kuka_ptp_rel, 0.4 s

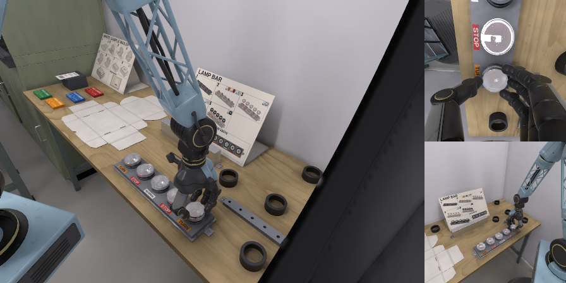R joints 50 23 8 136 -7 20 -11, 385 -305 919, 2 -1 -100, 90 -43 2, 52, tips 0 -38 175, 30 21 179, 0 36 178, -30 21 178. Torso joints 528. Camera -55 -470 1487, 79 22 -58, 30 -95 4

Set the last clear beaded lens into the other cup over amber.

PTP_REL {A1 -0.09, A2 0.26, A3 -0.09, A4 -0.01, A5 -0.07, A6 -0.24, A7 0.06}
GRIP(37.1)
